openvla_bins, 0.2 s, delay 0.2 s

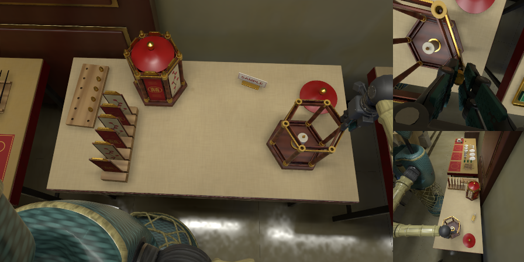R 507 -28 1039, 2 33 94, 99 11 -6, 13. Base. Camera 1252, -1 -34 -94

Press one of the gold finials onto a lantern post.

128 130 131 128 128 128 1 128 128 128
